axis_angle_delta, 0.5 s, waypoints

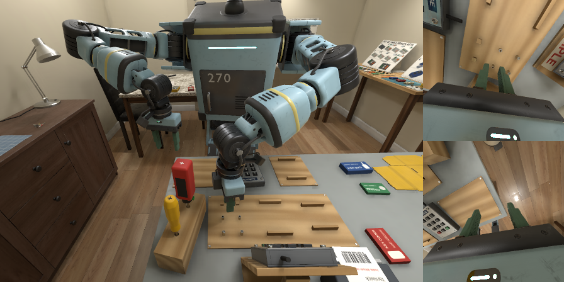R 368 -200 134, 0 1 -100, -7 -100 -1, 60. L 531 35 64, 0 0 -100, 95 32 0, 21. Base. Camera 901 62 510, -83 -16 -53, -17 98 -3

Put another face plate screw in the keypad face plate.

right position: 0.0 0.0 0.0; rotation: 0.82 -0.57 -0.05 0.1
left position: 5.7 -0.7 -2.7; rotation: 0.02 -0.06 -1.00 8.7
